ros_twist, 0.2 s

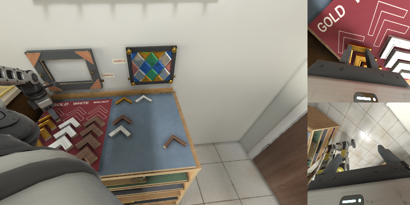R 273 -374 360, 0 0 -100, 0 -100 0, 110. L 181 713 55, 0 0 -100, -8 -100 0, 41. Base. Head 35 43. Camera 108 48 546, 60 42 -68, 57 -82 0

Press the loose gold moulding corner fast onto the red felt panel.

right_twist: {linear: {x: 0.000, y: 0.000, z: 0.000}, angular: {x: 0.00, y: 0.00, z: 0.00}}
right_gripper: {position: 0.110}
left_twist: {linear: {x: 0.000, y: 0.001, z: -0.004}, angular: {x: 0.00, y: 0.00, z: 0.00}}
left_gripper: {position: 0.041}
cmd_vel: {linear: {x: 0.000, y: 0.000}, angular: {z: 0.00}}
head: {pan: 0.00, tilt: 0.00}
